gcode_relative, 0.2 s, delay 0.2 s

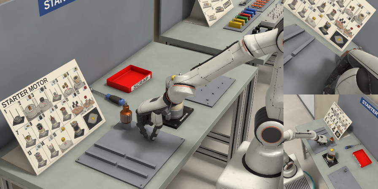R 504 124 30, 0 0 -100, 100 1 0, 0, tips 22 52 177, 23 82 178, 9 64 89, -15 61 80, -31 59 72. Base. Camera -232 1410 1109, 44 -74 -51, -86 -52 0

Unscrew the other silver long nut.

G91 G1 X0.0 Y0.0 Z0.0 A0.0 B0.0 C0.0 S6.4
M100 (middle) 0.0 -2.2 5.2
M100 (ring) -0.3 0.0 5.3
M100 (little) 0.7 -2.2 4.2
